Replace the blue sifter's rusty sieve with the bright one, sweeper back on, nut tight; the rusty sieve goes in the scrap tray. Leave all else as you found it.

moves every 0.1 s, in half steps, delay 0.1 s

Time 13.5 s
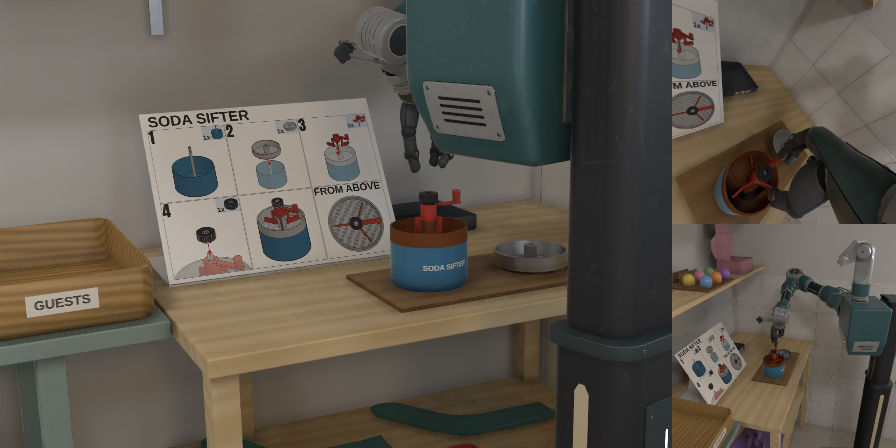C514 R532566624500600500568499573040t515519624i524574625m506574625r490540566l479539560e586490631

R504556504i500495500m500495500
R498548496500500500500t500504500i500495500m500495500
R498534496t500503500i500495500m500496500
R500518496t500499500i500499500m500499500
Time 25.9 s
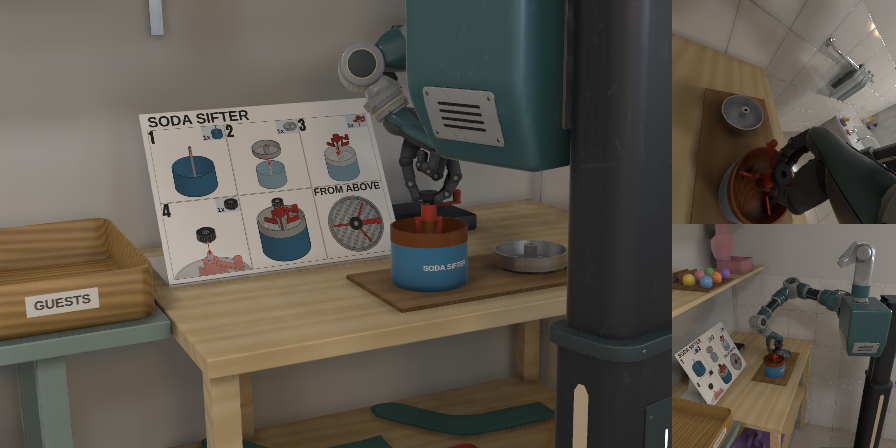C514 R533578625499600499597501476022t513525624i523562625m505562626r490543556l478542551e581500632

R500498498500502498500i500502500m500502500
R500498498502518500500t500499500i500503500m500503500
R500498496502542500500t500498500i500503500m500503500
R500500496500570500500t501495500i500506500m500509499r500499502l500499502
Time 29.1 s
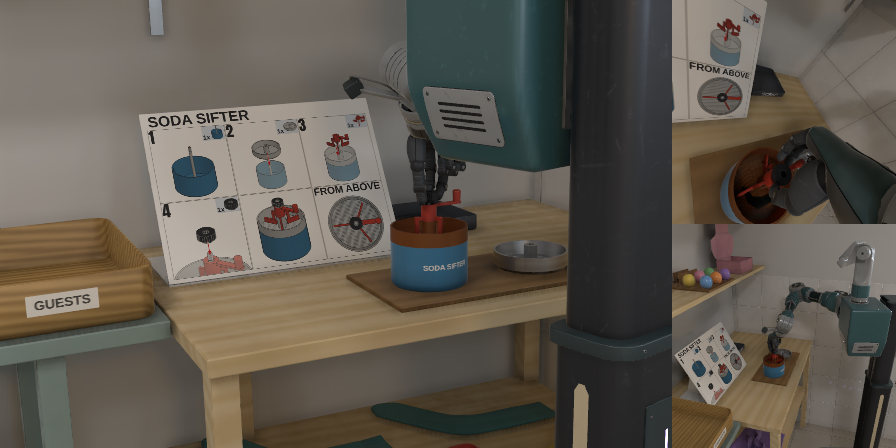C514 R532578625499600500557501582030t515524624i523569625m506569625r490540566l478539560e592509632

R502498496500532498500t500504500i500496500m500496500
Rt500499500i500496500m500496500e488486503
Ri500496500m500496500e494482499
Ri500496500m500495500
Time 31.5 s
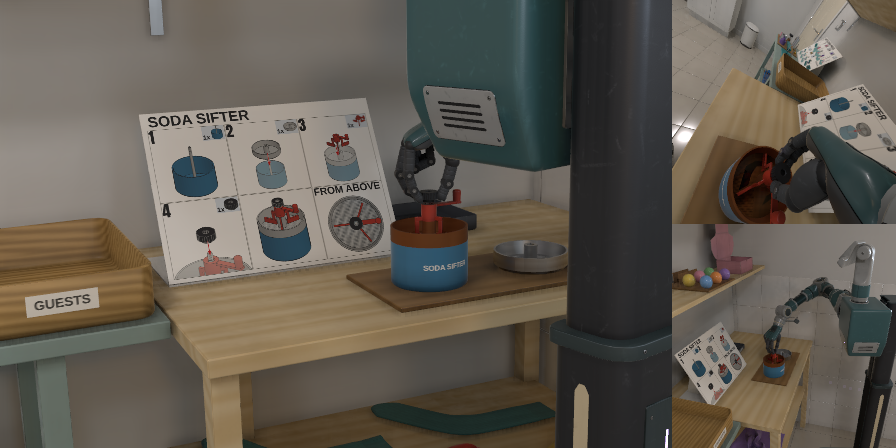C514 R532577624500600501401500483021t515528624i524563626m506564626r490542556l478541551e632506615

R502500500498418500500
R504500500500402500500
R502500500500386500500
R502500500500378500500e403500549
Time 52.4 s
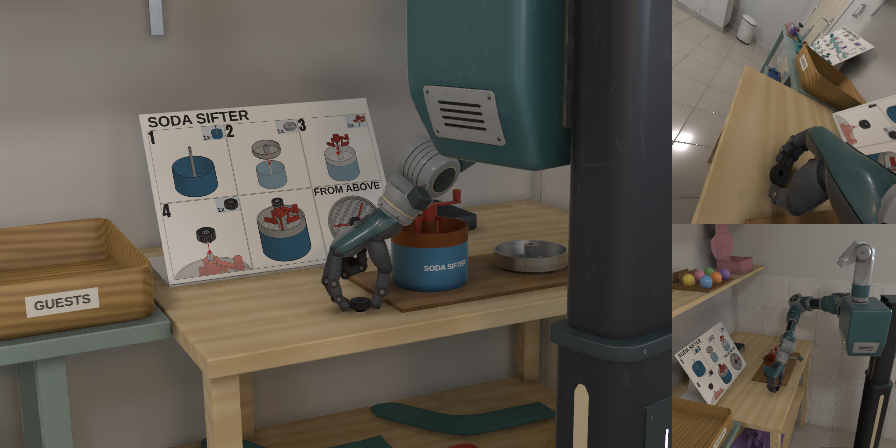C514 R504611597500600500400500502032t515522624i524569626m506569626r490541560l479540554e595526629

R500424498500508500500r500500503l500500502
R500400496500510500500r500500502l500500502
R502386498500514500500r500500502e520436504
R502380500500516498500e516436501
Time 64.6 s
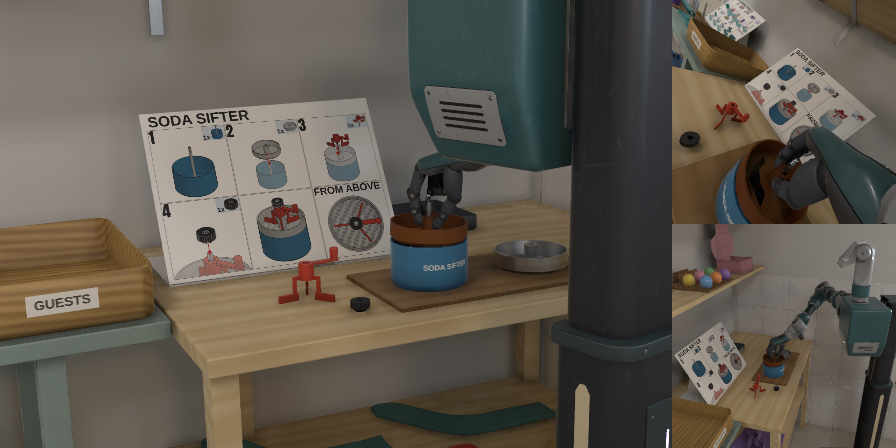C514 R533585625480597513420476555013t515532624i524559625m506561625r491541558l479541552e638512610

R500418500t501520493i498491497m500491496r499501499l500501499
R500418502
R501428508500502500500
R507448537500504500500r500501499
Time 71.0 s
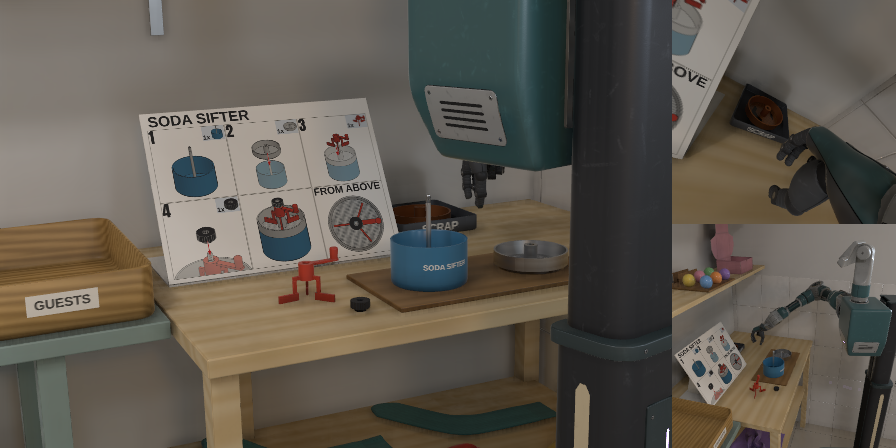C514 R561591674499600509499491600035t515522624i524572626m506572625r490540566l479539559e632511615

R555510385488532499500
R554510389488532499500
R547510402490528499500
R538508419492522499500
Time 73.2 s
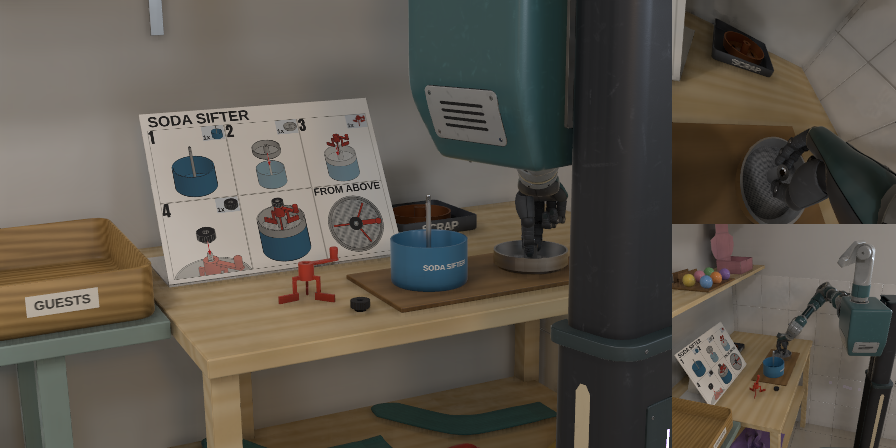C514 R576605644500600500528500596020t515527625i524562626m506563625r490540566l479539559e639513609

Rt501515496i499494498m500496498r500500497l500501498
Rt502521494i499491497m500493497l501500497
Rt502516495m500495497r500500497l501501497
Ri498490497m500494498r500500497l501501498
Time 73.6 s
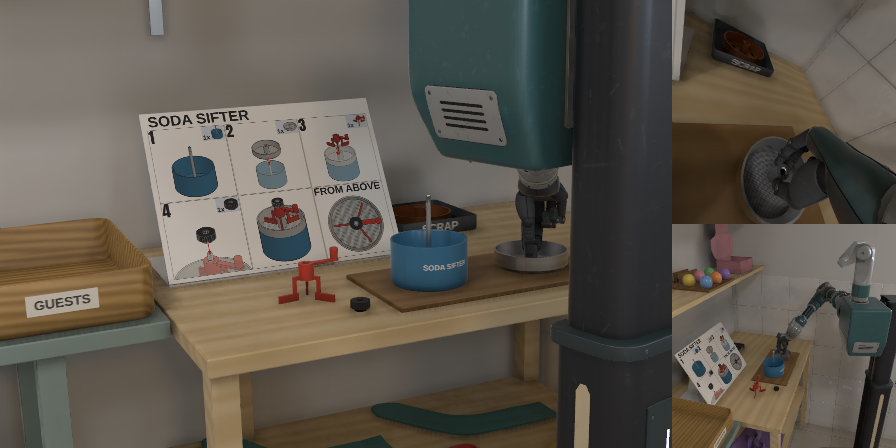C514 R576605644500600500528500596014t515532624i524561625m506561624r490540563l479539557e639513609

Rr500500497l500500498
Rr500500497l500500498
Rr500500497l500500498
hold
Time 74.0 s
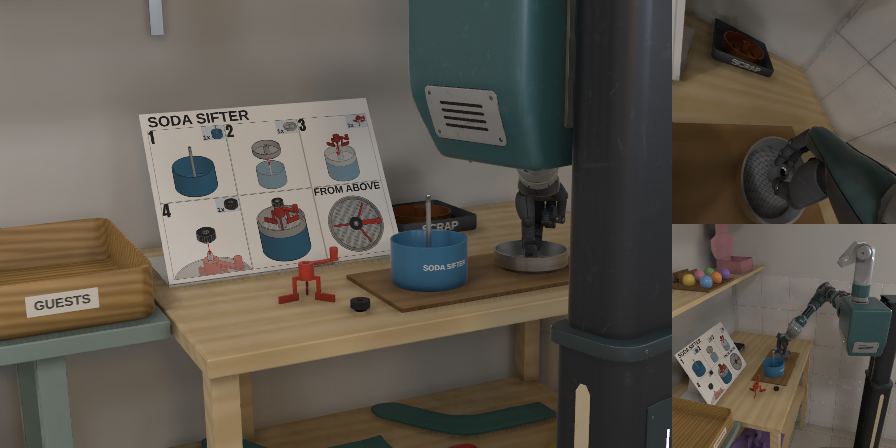C514 R576605644500600500528500596014t515532624i523561626m506561624r491540560l479540554e639513609

R498494498t502512497i499492497m500496498r500501497l500501498
R498474498500494500500l500501498
R500446498500488500500
R500412498502482500500r499501499l500501499
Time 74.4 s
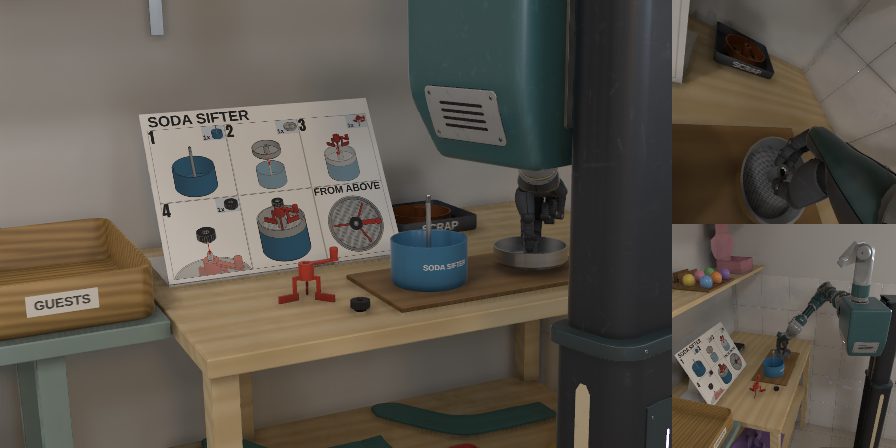C514 R576600644500600500524500597014t515532624i524561625m506561624r491541557l479541552e642512606

R498390498502478500500t502513496i498492497l500501499
R492376495500472500500t503515495i498491497m499495498r499501499
R481378490500466500500t503517494i498490496m499494497r500501499
R458396480500458500500t503518494i499489496r500502499
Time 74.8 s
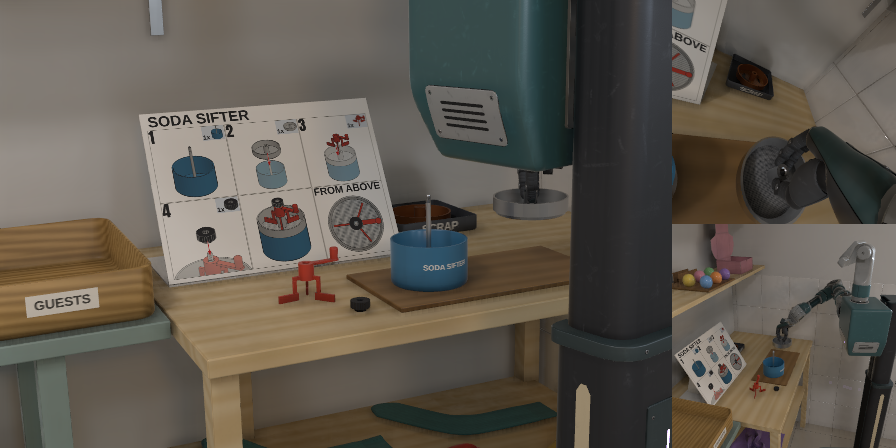C514 R574576644500600500506500600014t515532624i523561625m506561624r490542556l478542551e651508596

R433424470500452500500
R407458459500448500500i498488496m500494498
R388486452500446500500
R380502447500446500500
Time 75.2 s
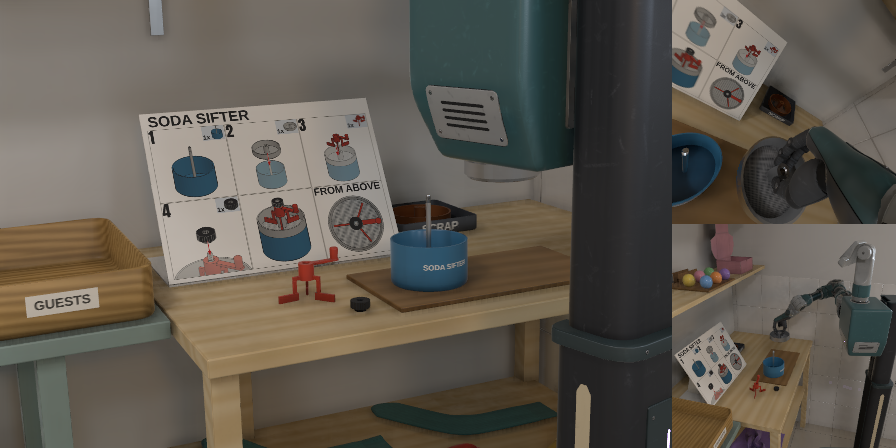C514 R557566636500600500470500595013t516533624i524561625m505561624r490543556l478542551e646508601

R384504447500448502500
R400504453500456502500
R421504461500464500500
R450502475500476500500e465496529
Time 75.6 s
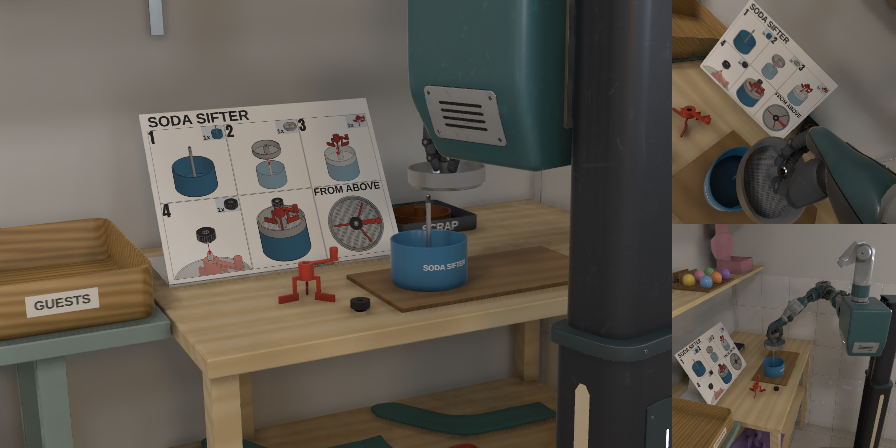C514 R536567627501600500441500581013t516533624i524561625m505561624r490543556l478542551e633511614

R473500485500488502500e485490513
R489498493500496502500t500517494
hold
hold
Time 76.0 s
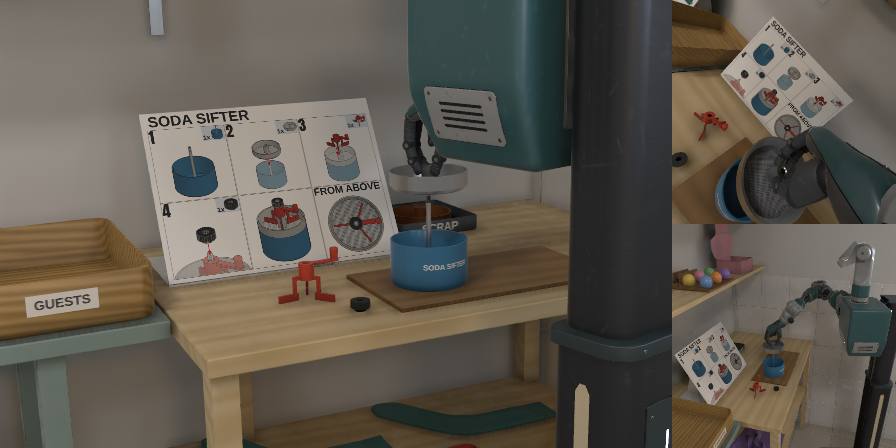C514 R533567625500600500437500577013t515533624i524560625m505561624r490543556l478542551e630509616

hold
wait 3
R498502496502500500500
R496508496504500500500
R496518496
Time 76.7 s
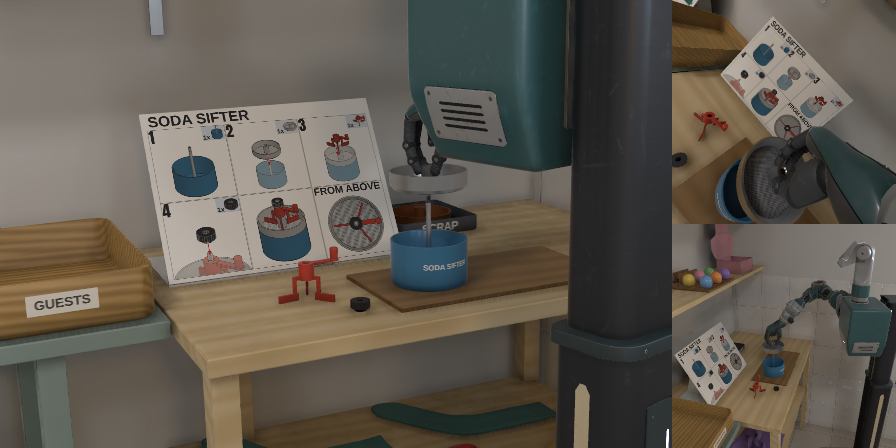C514 R532568625500600500437499577013t515533624i524560625m505561624r490543556l478542551e630510616

R496528496
R498542496
R500556498
R500570498
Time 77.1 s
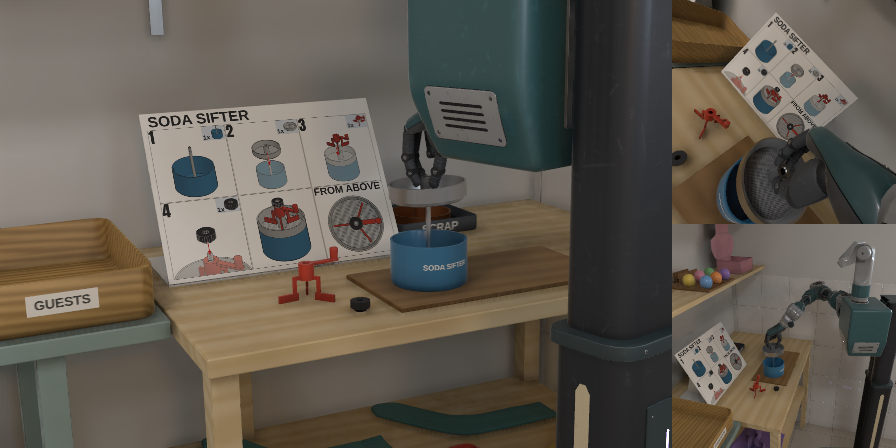C514 R532575625500600501437499577013t515533624i524560625m505561624r490543556l478542551e629512617

R498572498
R498556498
R498536498
R498516498
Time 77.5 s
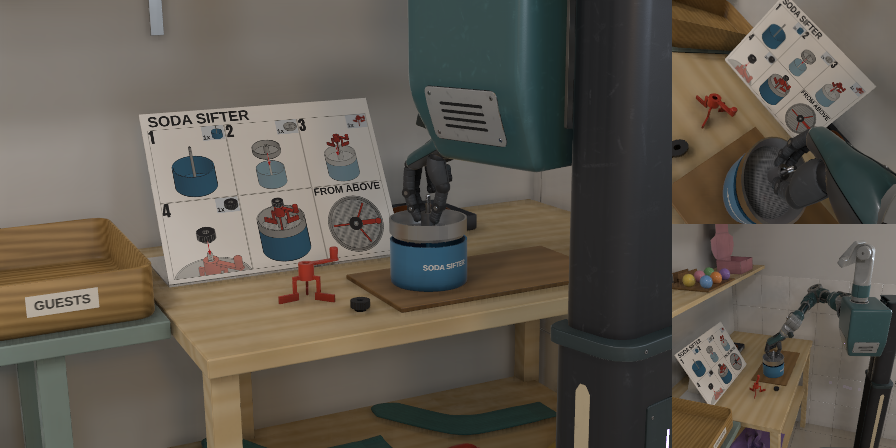C514 R532588625500600501437499577013t515533624i524560625m505561624r490543556l478542551e627516618

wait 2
Rt500509498i499495499m500497499
Rt500499500i500499500m500499500
Ri500501500m500501500
R500502496t500499500i500502500m500502500
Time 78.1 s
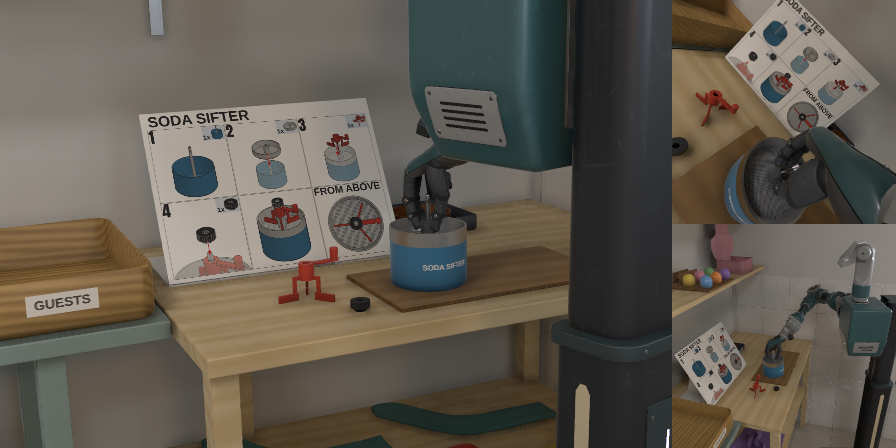C514 R532589625500600502437499577016t515530624i524560625m505561624r490543556l478542551e626516619

Rt500499500i500503500m500503500
R500500496t500498500i500503500m500503500
Rm500503500
Ri500503500r500499502l500499501
Rt500499500r500496504l501497503
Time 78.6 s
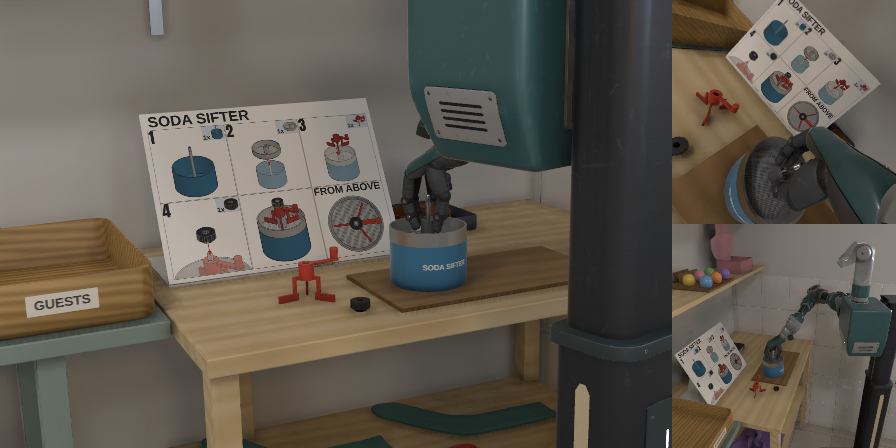C514 R532589625500600501437499577022t515528624i524564625m505565624r490543556l478542551e626517618

Rm501501501r500499505l500499504
R500484498t500494500i500505500m501505501r500499503l500499503
R500458498t500493500i500506500m501506501r500501505l500501504
R498430498l501499504
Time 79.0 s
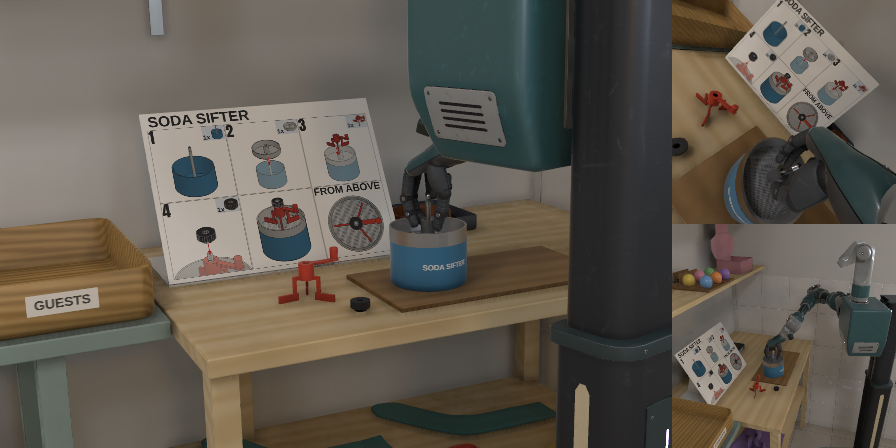C514 R532586625500600501437499577031t515524624i524570625m506570625r490541561l478540555e627515618

R498412498498500500500m500503500l501499504
R484418495r500500502e496470504
R457440486498502500500
R424468479498506498500r500499501
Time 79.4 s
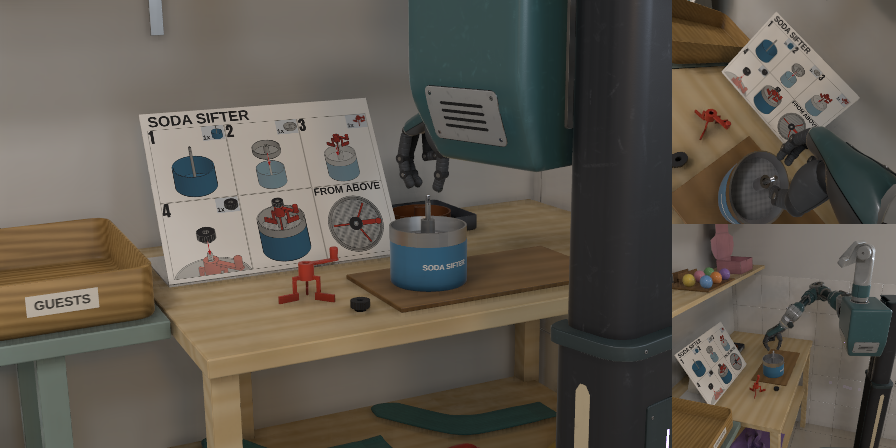C514 R529570624499600500437499578036t514521624i524572625m506572625r490541565l479539559e625510620

R394494474498508498500r500499501
R374508468500508500500
R371516466502510500500e341516544
R377526466502510500500e345522524
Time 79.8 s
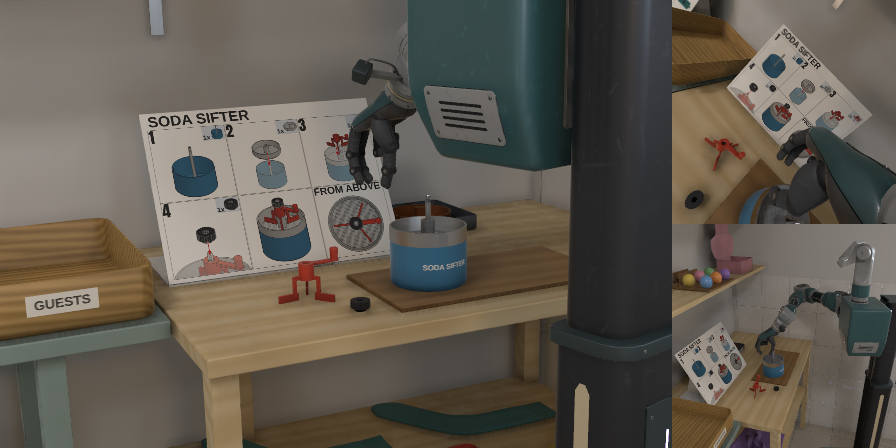C514 R505571619500600500442500581036t514521624i524572625m506573625r490540566l479539559e595513631

R382542469e363528509
R406560473500504502500
R441574483500500502500
R473568489
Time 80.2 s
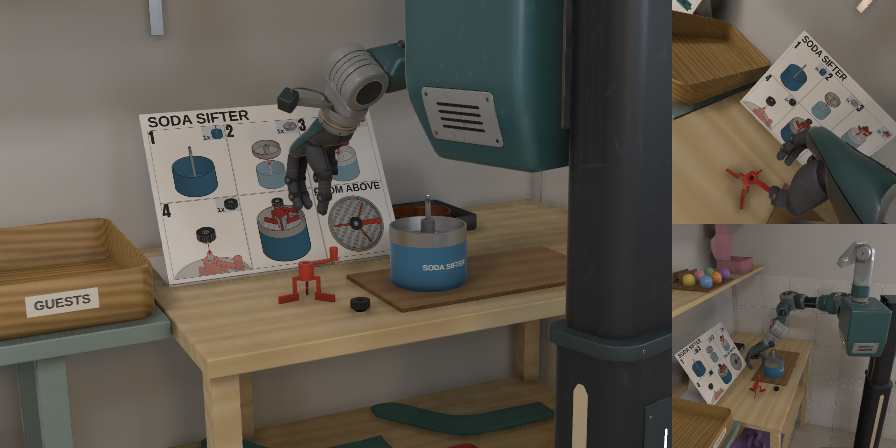C514 R485582614500600499445501583036t514521624i524572625m506573625r490540566l479539559e572520631

R492546495
R498522498
R500510498
hold
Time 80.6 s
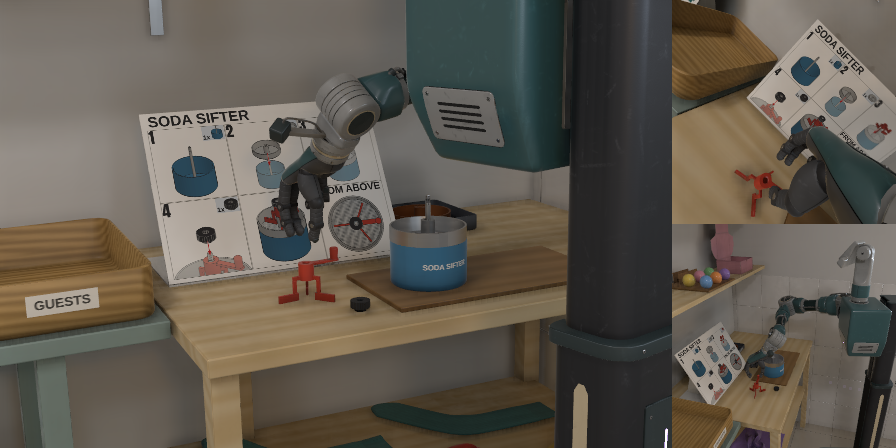C514 R484589614500600500444500583036t514521624i524572625m506573625r490540566l479539559e571524630

hold
hold
R500520496500504500500e494506497
R501538494500508500500t501502500i500497500m500497500
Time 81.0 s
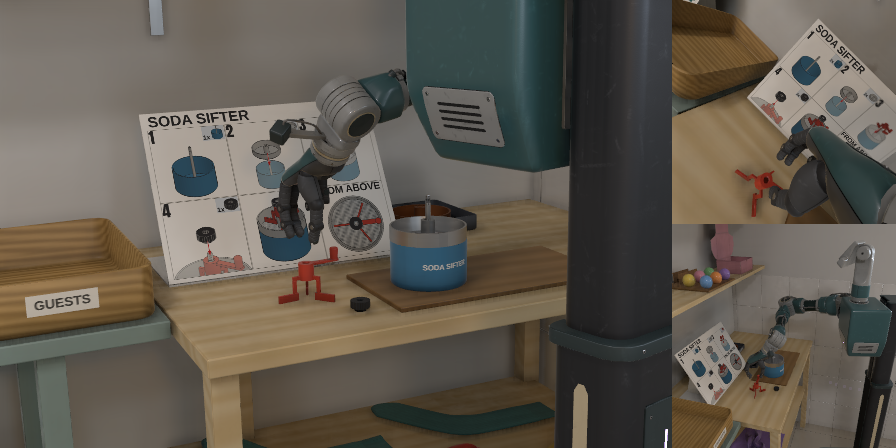C514 R484590614500600500445500583036t514521624i524572625m506573625r490540566l479539559e571525630

R501548494500508500500t501508500i500492500m500491500
R500544496502506500500t501502500i499499500m500499500
R500534496t501508499i499497499m500497499r500500499l500500499
R498524496500502500500t500502500i500496500m500496500r500500501l500500501
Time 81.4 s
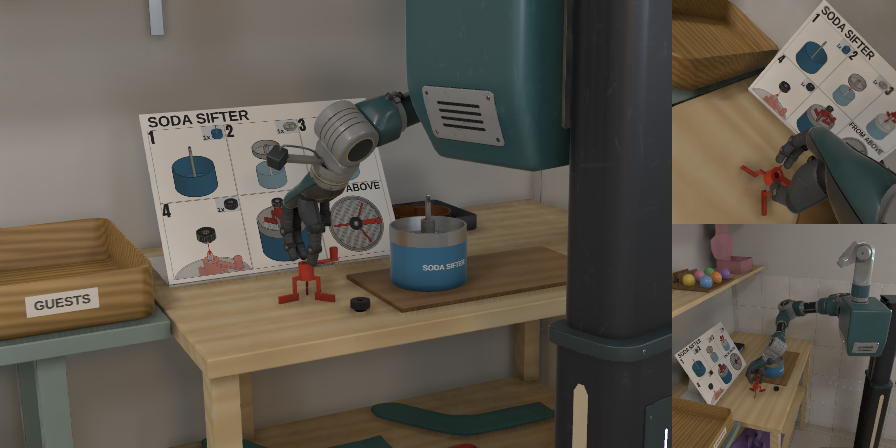C514 R484599613500600500449500586027t516526624i523568625m506568625r490540566l479539559e569530628

R498512496t499503500i500496500m500495500r500500501
Rt499502500i500497500m500495500l500500501
Rt500503500i500497500
Ri500498499m500498499r500500499l500500499
Rt501510498i499495499m500495498r500500497l501500498
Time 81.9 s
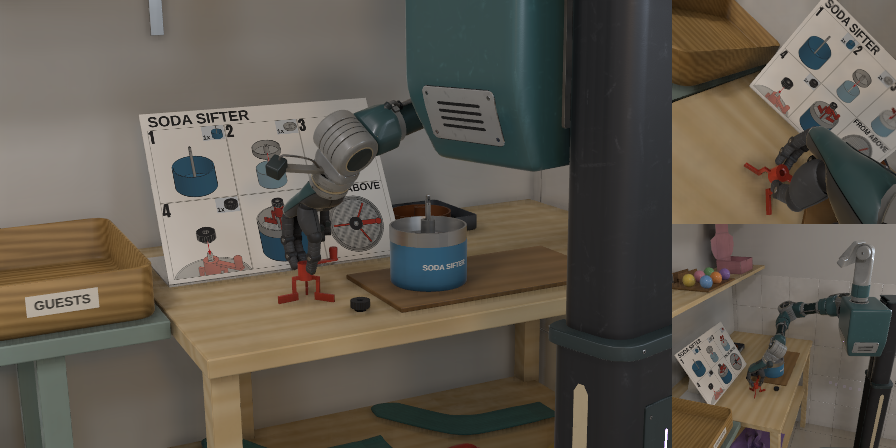C514 R484601613500600500449500586019t515529624i524562625m506563625r490540567l478539560e569531628

Rt501517494i499493497m499491496l501500497
Rt501518494i499492498r500500497
Rt501515495r500500497l501500497
Rt501511497i499494499m500492497r500500497
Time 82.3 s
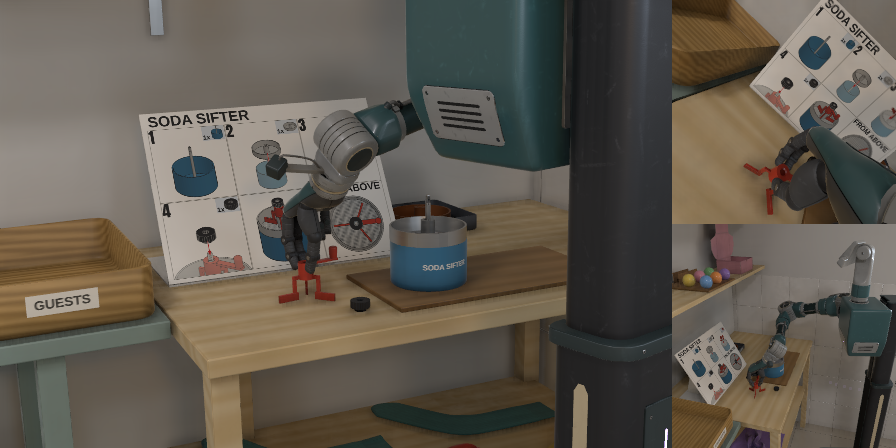C514 R484601613500600500449500586015t515532624i524561625m506563625r490540563l479539557e569531628

Rr500500497l501501497
Rr500500497
Ri499495498l500500498
R500496498r500501497l500500498
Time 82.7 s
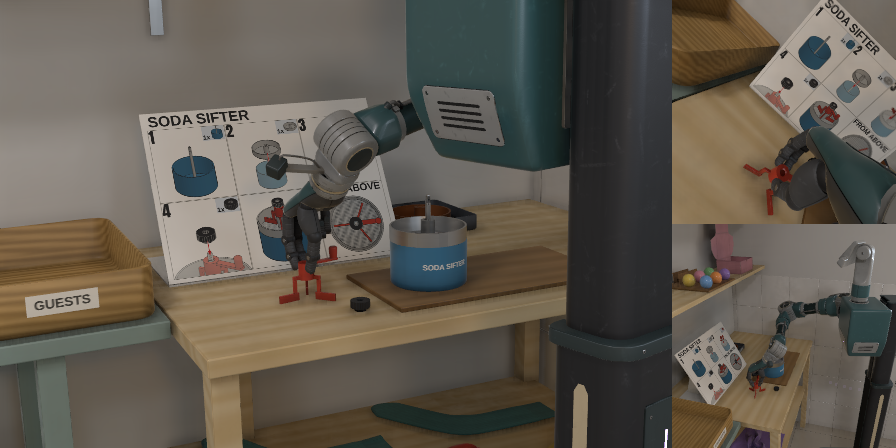C514 R484601613500600500449500586016t515531624i523561625m506562625r490540559l479540554e569531628

R500474498
R500446498500502500500e501468508
R500414498500504500500m500493498r499501499l500501499e501450512
R500394498e503444512
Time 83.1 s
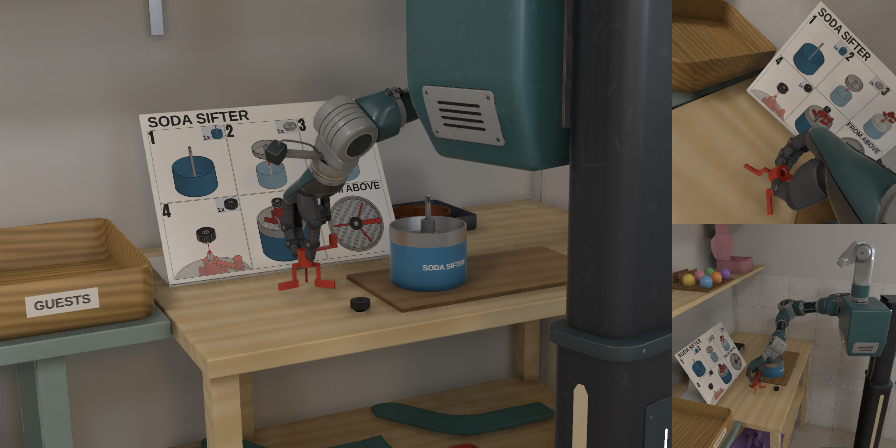C514 R484591613499600500450500587016t515531624i523561625m506562625r490541557l479540552e569526630

R504382498500504498500t500513496m500492497r499501499e505444511
R514378501500506498500t501515495i499494498m499491496r500501499l500501499e511440509
R537388507500508500500t501517495i499493498m499490496e537442509
R563404512500508500500t501518494i499492498r500501499
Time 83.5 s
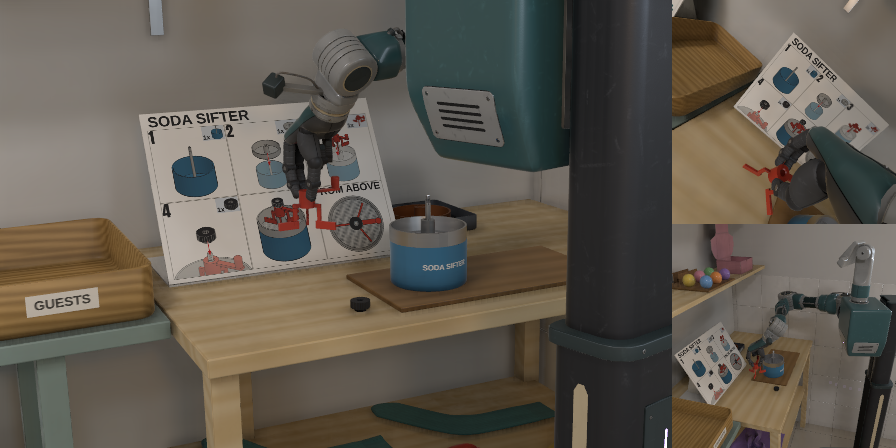C514 R487567614499600500454500589015t515531624i523561625m506562625r490542556l478541551e572514632

R593438519500508498500m500489496
R610468524500508498500
R620488527500508498500
R622498527500506500500e645492471
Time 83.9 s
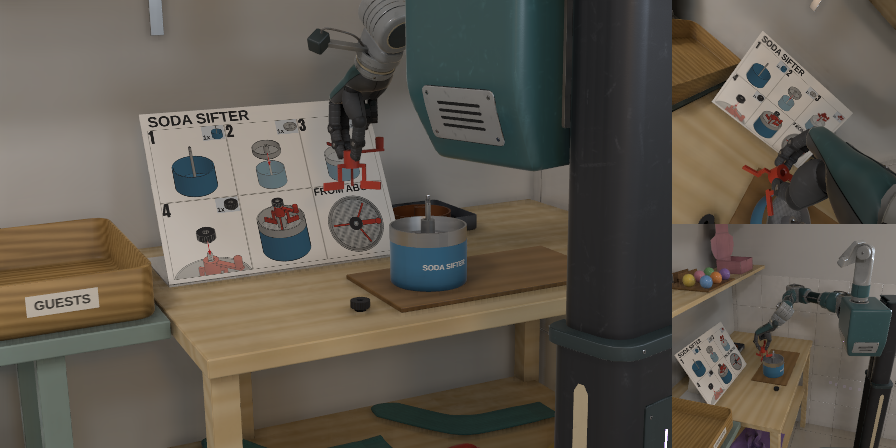C514 R509558619500600500459500591015t515531624i524560625m506562626r490543556l478541551e595510631

R616506525500506500500
R604516522500506500500t501512496i499495498m499492496
R571534515
R540550506500502498500
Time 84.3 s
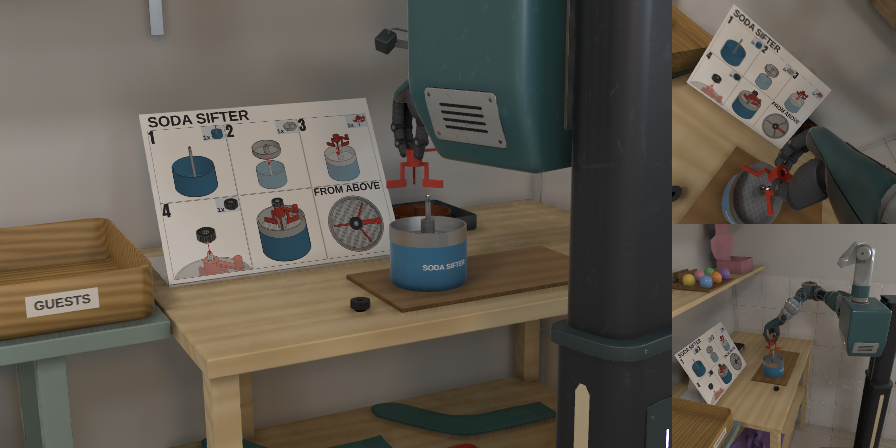C514 R530562624499600500462500593015t515531624i523560625m506562625r490543556l478541551e620510623

R512544501i499496499
R502528498
R500512498
R500504496
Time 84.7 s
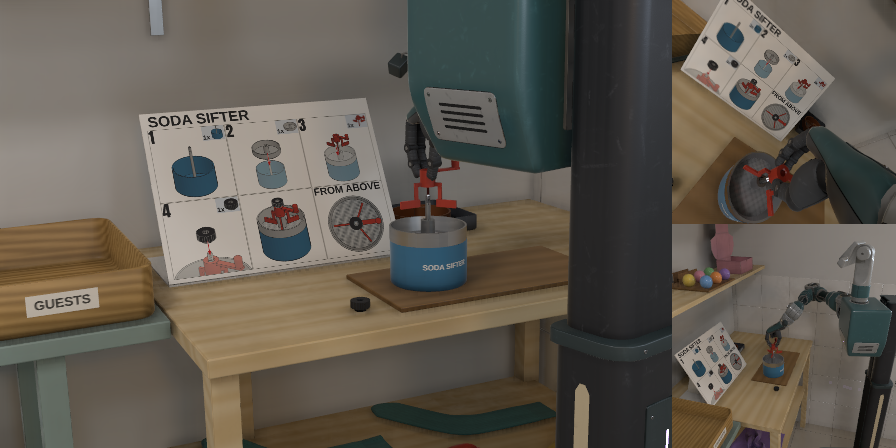C514 R532569625500600500462500593016t515531624i523561625m506562625r490543556l478541551e622512622

hold
hold
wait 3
R498504502500500502500
R498508504
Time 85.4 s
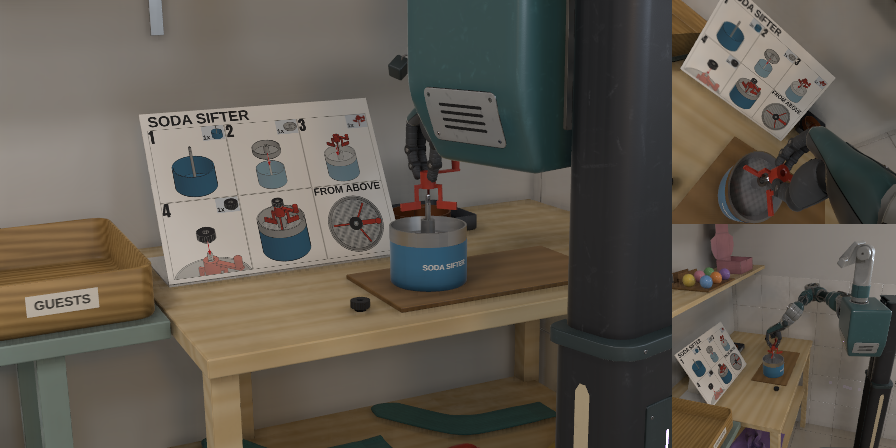C514 R532569625500600500462500593016t515531624i523561625m506562625r490543556l478541551e622513622

R498518504
R498526500
R498540498
R500548496e498510500
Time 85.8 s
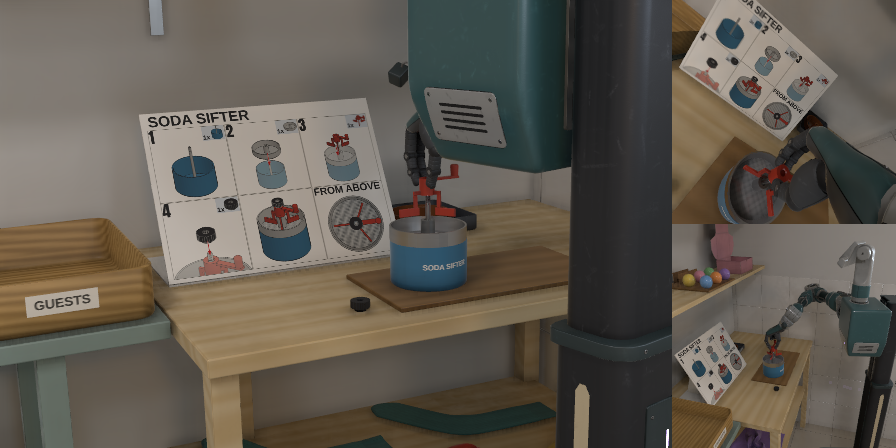C514 R531574626499600499462500593016t515531624i523561625m506562625r490543556l478541551e621515622

R500544498
R498532498
R498516498
Rt501516496i499495498
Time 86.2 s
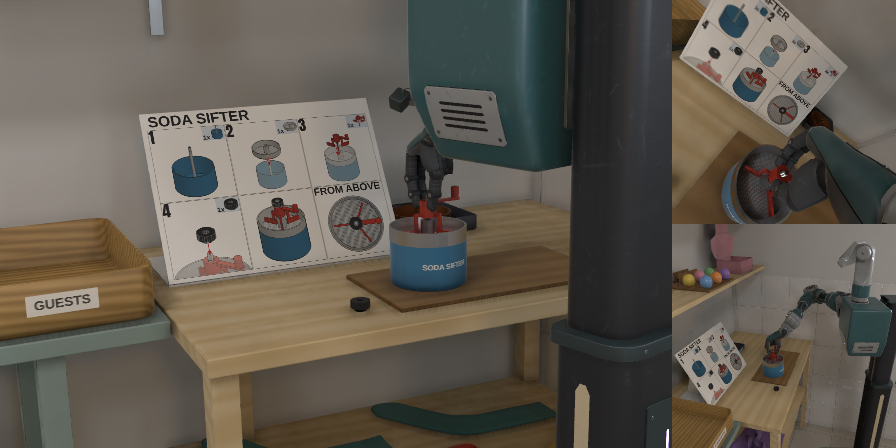C514 R531582625499600500462500593016t515530624i523560625m506562625r490543556l478541551e620516622

R500500498t502518495i499494498m500492497
Rt502520494i499493498m500491497
Rt501515496i500495499m500493498
Rt500505499i500498499m500497499
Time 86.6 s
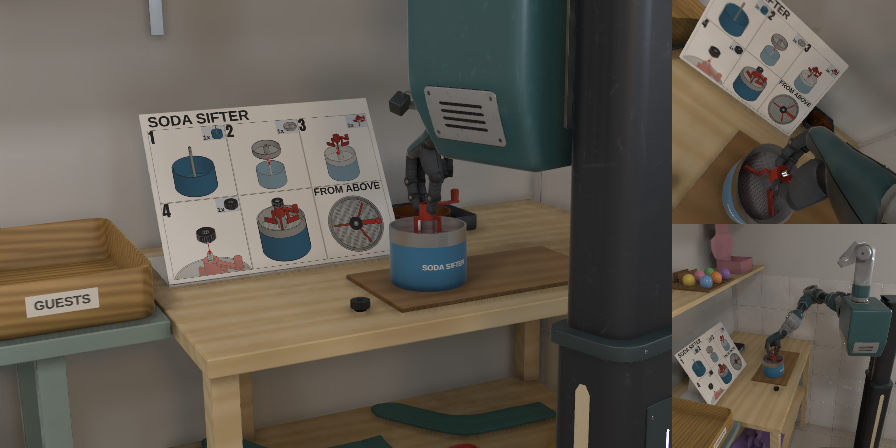C514 R531582626499600500462500593016t514530624i524560625m506562625r490543556l478541551e620516622

Rt500499500i500501500m500500499
Rt500499500i499502500m500501500
Rt500498500i500502500m500502500
Rt500498500i500503500m500503500
Rt500498500m500503500
hold
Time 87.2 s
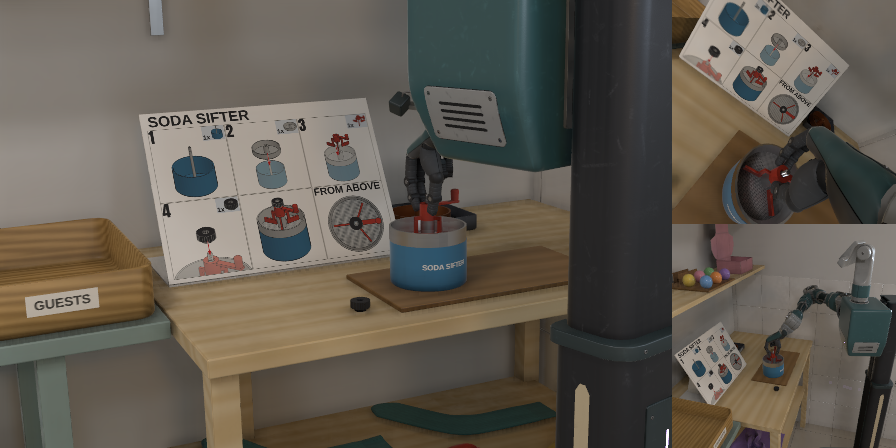C514 R531582626499600500462500593022t514527624i523563625m506564625r490543556l478541551e620517622

Ri500503500m500502500r500499502l500499501
Ri500503500m500502500r500499504l500499503
R500494498t500498500i500504500m500503500r500497505l501498507
R498472498t501494500i500508500m500507500r500499506
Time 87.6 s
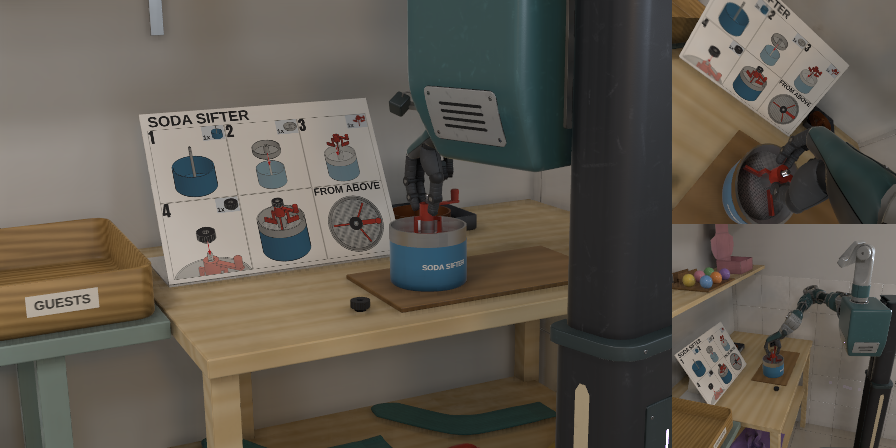C514 R531582626499600500462500593026t514526624i523567625m506568625r490541559l478540554e620516622

R498446496l500500503
R491434489500492498500r500501503l500500502
R480438476500482498500t500498500r500500502l500500502
R454460452500460500500r500500502
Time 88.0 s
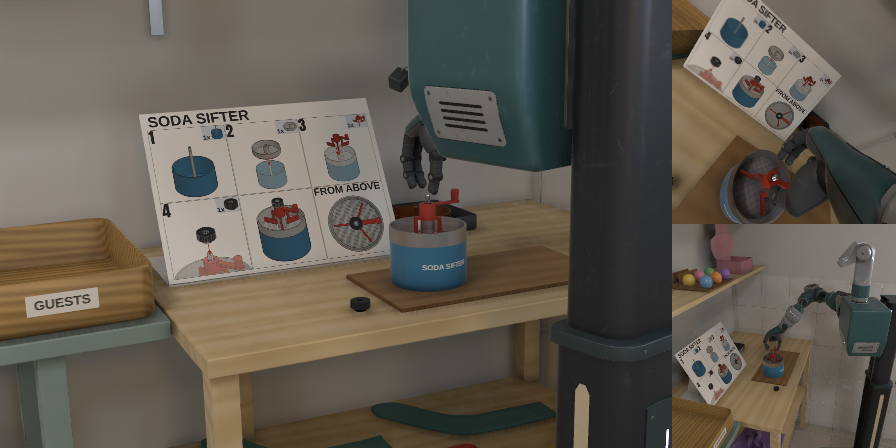C514 R530570624500600500457500590038t515520624i523573625m506574625r490541564l478539558e621513622

R432482429500440500500e464492519
R418496412500424500500r500500501
R412506406502418500500
R422528412500420500500
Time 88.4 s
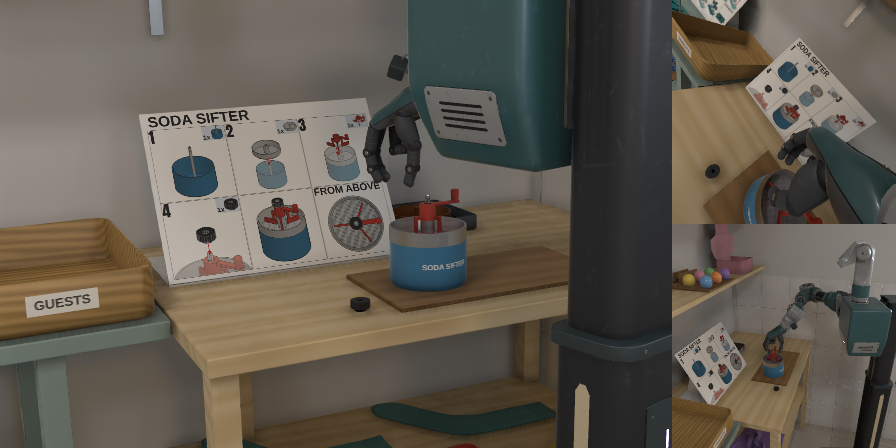C514 R514569608500600500420500559039t515520624i523574625m506574625r490541566l478539559e610513627

R436554430500426502500
R458588454498436502500e475530506
R477614472500446502500e486538501
R491616487500460502500
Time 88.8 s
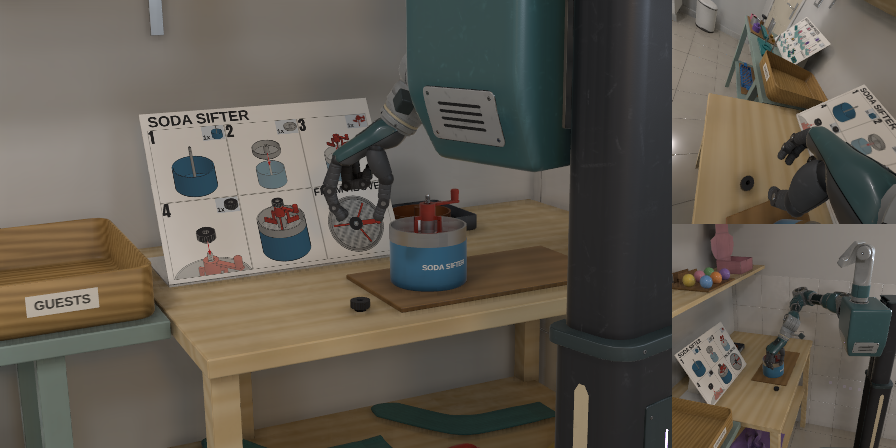C514 R504585598501600500401500517039t515520624i523574625m506574625r490541566l479539559e601519629

R499598494500472502500
R502566498500484502500
R502538498500490500500
R500516498500496500500
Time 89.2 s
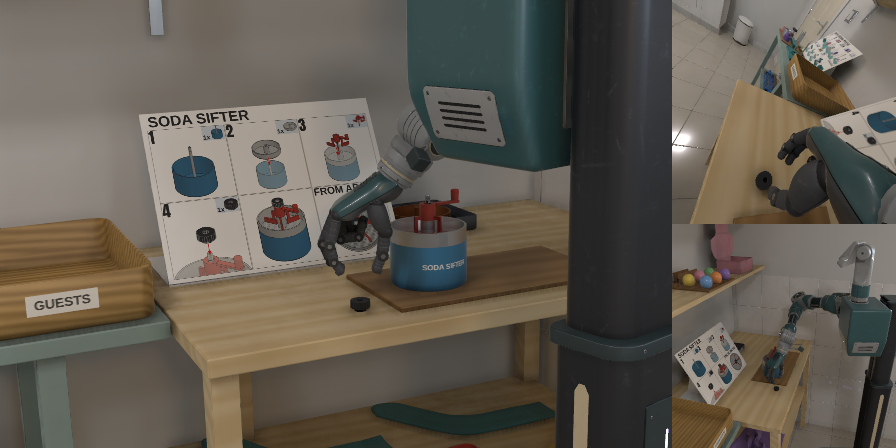C514 R504599597500600500400500502039t515520624i523574625m506574625r490541566l479539559e600525628

hold
hold
R500500498
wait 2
R500518498
